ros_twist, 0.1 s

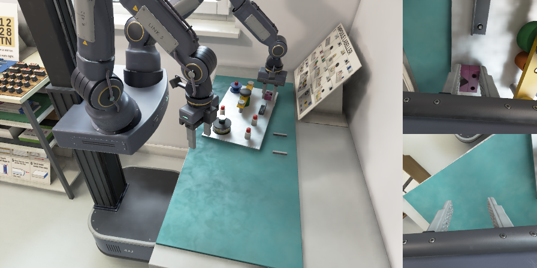R 362 -254 190, 0 0 -100, 48 88 0, 57. L 582 218 43, 0 0 -100, -98 21 0, 29. Base. Camera 461 -833 714, -12 74 -66, 99 16 0

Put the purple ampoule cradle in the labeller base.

right_twist: {linear: {x: 0.000, y: 0.000, z: 0.000}, angular: {x: 0.00, y: 0.00, z: 0.00}}
right_gripper: {position: 0.057}
left_twist: {linear: {x: -0.001, y: 0.000, z: -0.017}, angular: {x: 0.01, y: 0.02, z: 0.00}}
left_gripper: {position: 0.044}
cmd_vel: {linear: {x: 0.000, y: 0.000}, angular: {z: 0.00}}
